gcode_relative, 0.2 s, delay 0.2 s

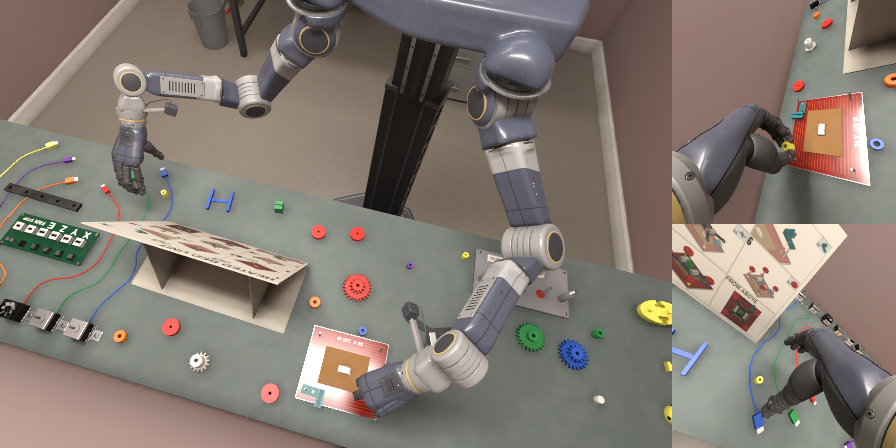R 468 -500 114, 0 0 -100, 96 29 0, 96, tips 15 -12 123, 21 106 124, 4 106 125, -13 107 122, -28 104 102. L 625 252 113, 0 -1 -100, -77 64 0, 8, tips 15 -33 124, 24 -56 125, 6 -57 125, -10 -43 56, -22 -42 51. Base. Camera 726 193 921, -42 -21 -88, -50 86 3

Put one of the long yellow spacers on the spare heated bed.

T2 G91 G1 X5.7 Y4.1 Z-18.8 A0.1 B0.0 C-0.8 S0.0
